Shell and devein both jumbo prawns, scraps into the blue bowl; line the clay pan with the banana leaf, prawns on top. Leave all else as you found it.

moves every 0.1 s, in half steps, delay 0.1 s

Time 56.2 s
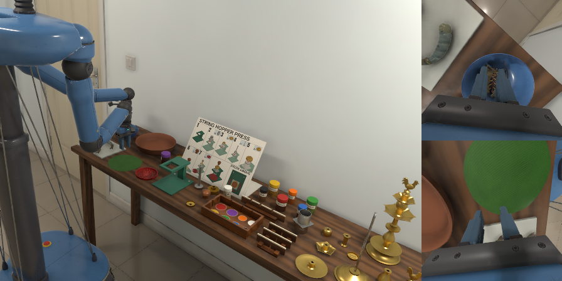C525 R408725686500600500440500420033e384681611 L383724748478598500515503599020e337650696

R561522490501490498500
R541516493
R520508496
hold
hold
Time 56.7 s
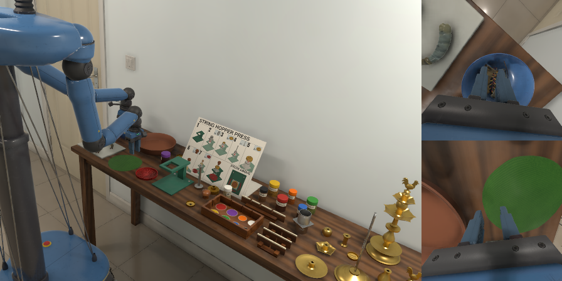C525 R418729684500600500443500418033e386681612 L383724748478598500515503599020e337650696

hold
hold
R500512500 L496480498
R502524501 L487460498501500498500
R500530500 L470450497504500495500
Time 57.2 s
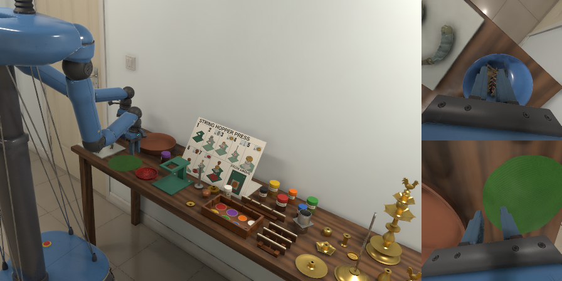C525 R418731685500600500443500418033e385681612 L383721748479598500515503599020e337651696

R499530502 L453446495505500494500
R499528502499498502500 L437450492507502490500
R499522502 L426460493511502486500
R500516500500500500492 L416466490515502483500
R501508498 L410464489515502483500
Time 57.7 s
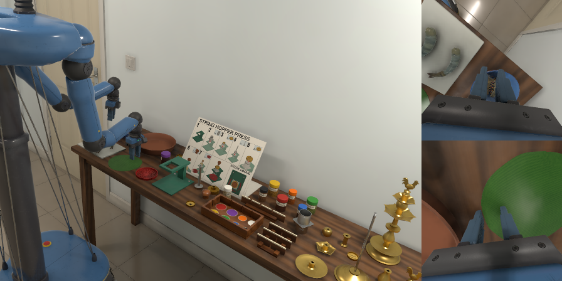C525 R418738685499600500444499417033e386681612 L365707747491599510516491598020e317669684

R501506498 L407462490515502483500
L409462491516502481500
L410464492515502483500
R502506501501500498492 L412466493515500483500
L426470493514500485500
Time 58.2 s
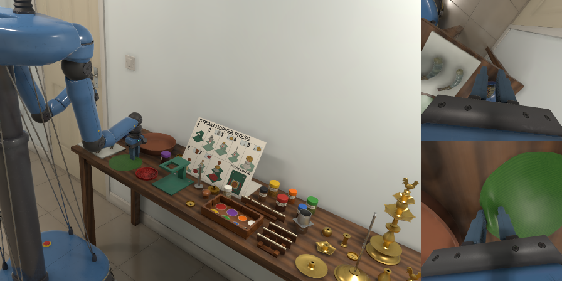C525 R418738685499600499444499417019e386680612 L342698744507597523515476596020e301678673

R502506501501500498492 L444476495510502489500
L468486498504502495500
R501506503500500500496 L488496501501500498500
L499500502
R502506501502500501497
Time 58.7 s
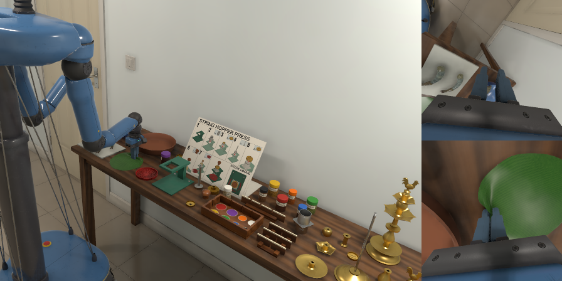C525 R418738685500600499444499417007e386680612 L332693743515595529513469594020e293680666

R502506501
hold
R502506501
R502506501501500498497
hold
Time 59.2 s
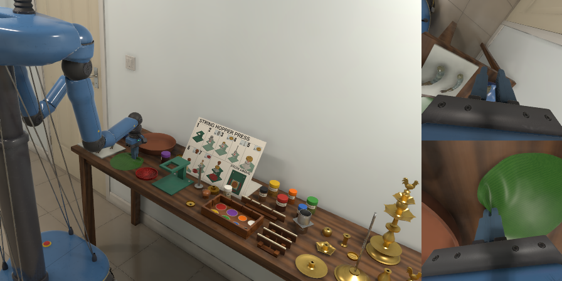C525 R418738685500600500444500417003e386681612 L332693743515595529513469594020e293680666

hold
R503488504
R507468508
R512442517
R518422527504500497500
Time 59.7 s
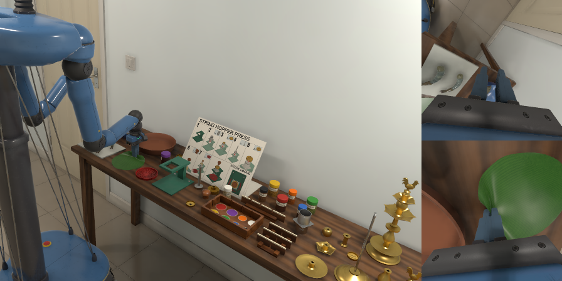C525 R419731687500600500444500417003e387680614 L332694744515595529513469594020e293681666

R526418542511500492500
R535424555516500490500
R545438567520500487500
R552456576520500486500
R555482583522500486500
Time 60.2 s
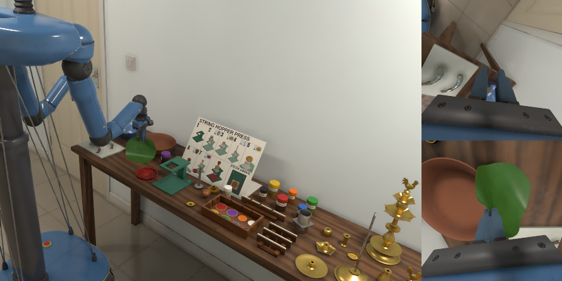C525 R430713702510598514445518418003e392677624 L332693744515595529513469594020e293680666

R556504585522500486500
R554520582520500487500
R551528578518500486500
R542536565516500490500
R534540550512500493500
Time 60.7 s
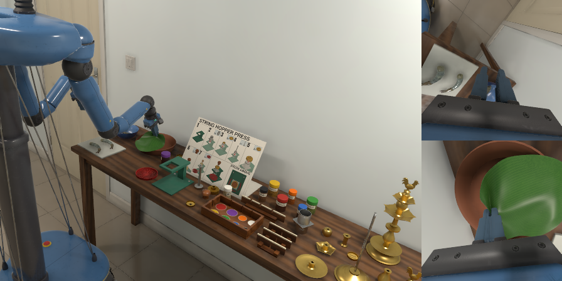C525 R444718724521593530448537423003e397672634 L332693744515595529513469594020e293680666

R526546537509502495500
R521548530506502496500
R516550526504500495500
R515548523504500497500
R510540516503500499500
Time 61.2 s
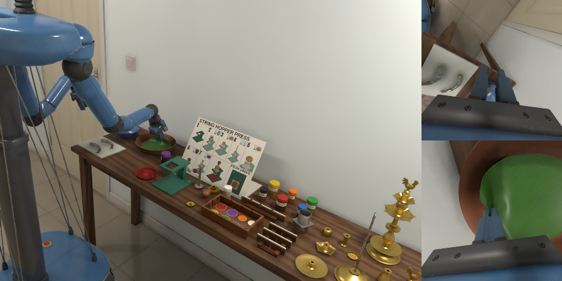C525 R451731733524590535449543425003e401667641 L332693744515595529513469594020e293680666

R505530507
R501516503
hold
hold
hold
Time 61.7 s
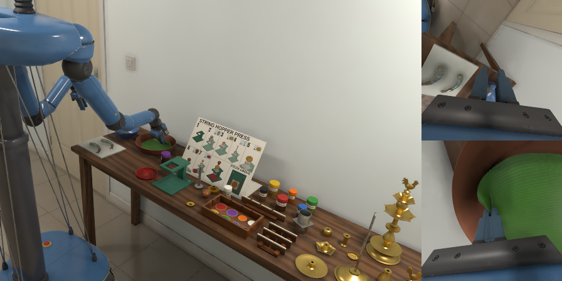C525 R451735734524590536449543426003e402666643 L332693744515595529513469594020e293680666

hold
R498502499500500500515
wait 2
R499504497
hold
R499506497
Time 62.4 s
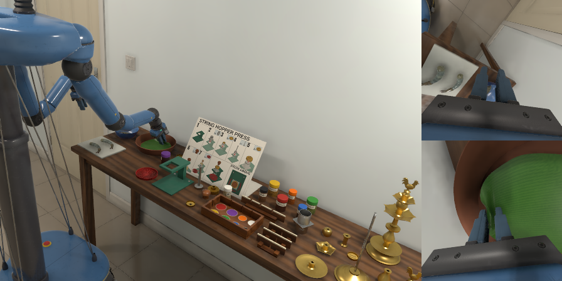C525 R451734734525590536449544426017e402666643 L332693744515595529513469594020e293680666

R499502497
R497488496
R493468496500500500518
R471450495
R444442491
R424448487
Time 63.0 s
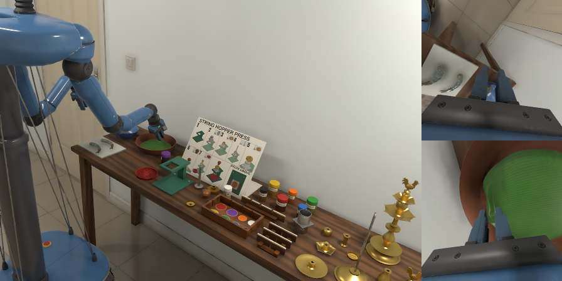C525 R445725733525590536449544426032e398670638 L332694744515595529513469594020e293680666

R411456486497500501500
R404472482494500504500
R400486482490502506500
R398500481486502511500
R397512479482502514500
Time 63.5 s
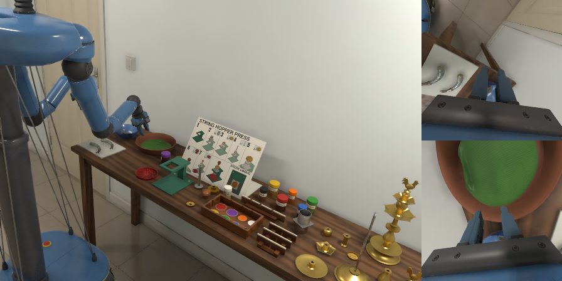C525 R419718728521593530447536424035e388674634 L332693744515595529513469594020e293680666

R397518479480504514500
R397516479480504514500
R396516480481502515500
R397518479481502515500
R400516478480504513500
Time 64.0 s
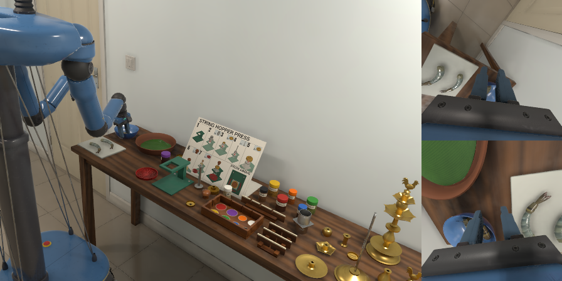C525 R390723723508599512441515421035e381673636 L332693744515595529513469594020e293680666

R405514480480504513500
R425510485486502511500
R447506490491500509500
R472504493496500505500
R492500498
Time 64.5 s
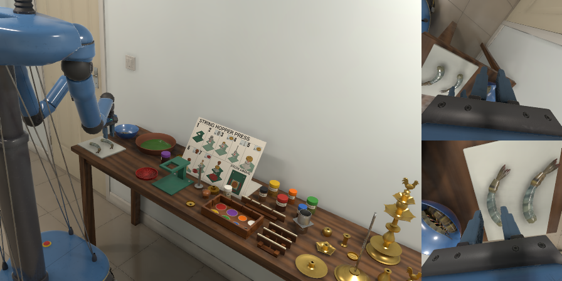C525 R372726719501600500439501421035e376671639 L332694744515595529513469594020e293680666

hold
hold
R502512501499500502500
R502524501499498502500
R504530502
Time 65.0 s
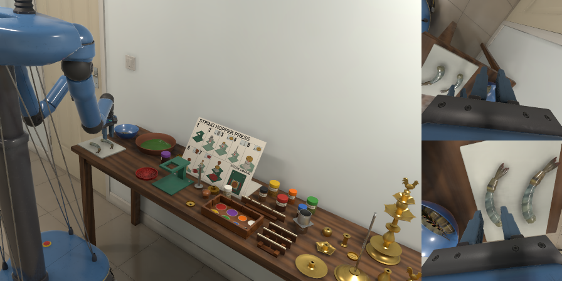C525 R372728720500600500439500421035e376671640 L332693744515595529513469594020e293680666

R504532500500498500497
R503530499500498500496
R500524500
R498512499
hold
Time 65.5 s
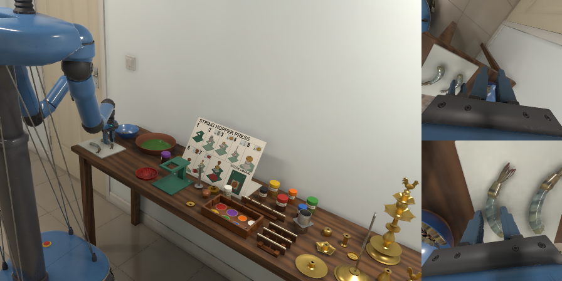C525 R373735720500600500440500420031e377671640 L332693744515595529513469594020e293680666

R500500500500500500497
R500500500
R500500500500500500497
hold
R500500500500500500497
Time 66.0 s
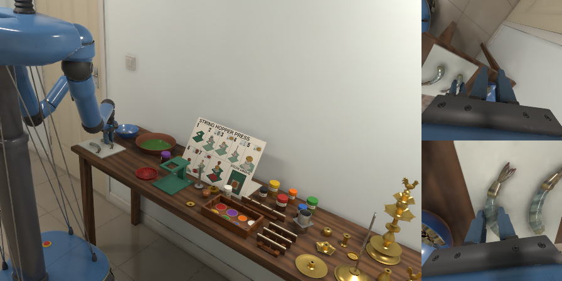C525 R373736720500600500440500420025e377671640 L332693744515595529513469594020e293680666

hold
R501498498500500500497
hold
hold
R504482502
